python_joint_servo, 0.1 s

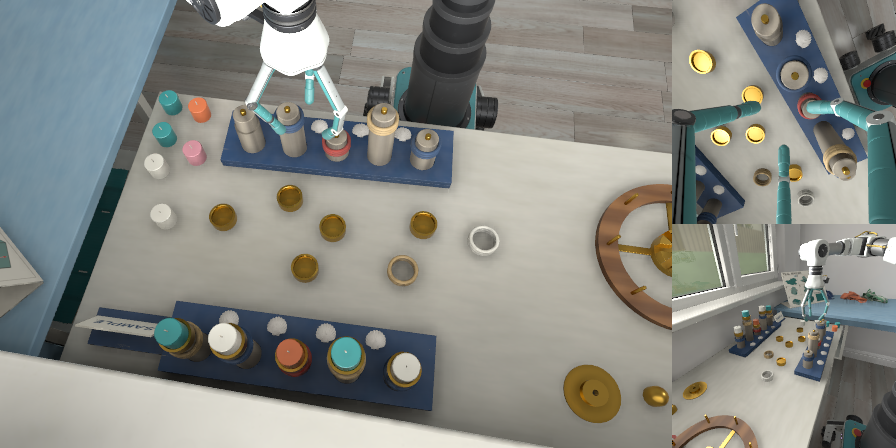R joints 117 69 -110 124 -85 86 113, 398 -250 169, 0 0 -100, -51 86 0, 64, tips 0 -39 199, 33 19 199, -34 20 200. Torso joints 262. Base. Camera 812 -128 779, -38 -8 -92, -14 99 -3
arm.servo_j([2.044, 1.204, -1.915, 2.168, -1.476, 1.499, 1.969])
arm.gripper.move(0.064)
arm.move_thumb(0.000, -0.039, 0.199)
arm.move_index(0.033, 0.019, 0.199)
arm.move_middle(-0.034, 0.020, 0.200)
torso.move(0.262)
base.move(0.000, 0.000, 0.000)

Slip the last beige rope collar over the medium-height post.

arm.servo_j([2.028, 1.004, -1.991, 2.050, -1.474, 1.376, 2.029])
torso.move(0.260)
